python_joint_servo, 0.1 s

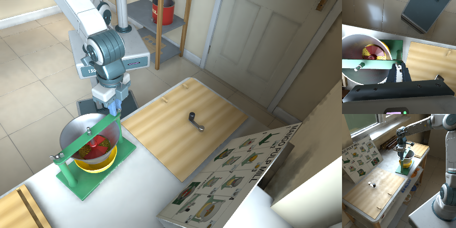R joints 44 36 56 99 147 -63 164, 564 -40 191, 0 0 -100, -61 79 0, 13. Torso joints 480. Base. Camera 1032 -101 724, -57 32 -76, 39 92 9
arm.servo_j([0.765, 0.628, 0.970, 1.726, 2.566, -1.106, 2.870])
arm.gripper.move(0.013)
torso.move(0.480)
base.move(0.000, 0.000, 0.000)

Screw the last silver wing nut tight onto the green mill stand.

arm.gripper.move(0.044)
